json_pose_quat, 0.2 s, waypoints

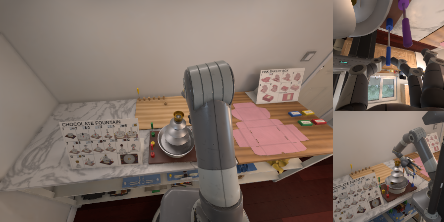R 402 -41 173, -63 -33 -70, 46 -89 0, 8, tips 0 -18 175, 30 95 176, 0 14 178, -30 95 176. Base. Camera 21 160 782, 70 3 -71, 4 -100 0
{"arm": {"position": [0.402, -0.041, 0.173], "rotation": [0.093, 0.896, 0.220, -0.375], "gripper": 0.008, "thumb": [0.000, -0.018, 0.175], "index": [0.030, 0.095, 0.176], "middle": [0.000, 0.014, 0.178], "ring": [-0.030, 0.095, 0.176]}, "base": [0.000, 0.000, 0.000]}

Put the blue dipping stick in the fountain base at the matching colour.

{"arm": {"position": [0.402, -0.041, 0.162], "gripper": 0.000, "thumb": [0.000, -0.009, 0.172], "middle": [0.000, 0.000, 0.172]}}
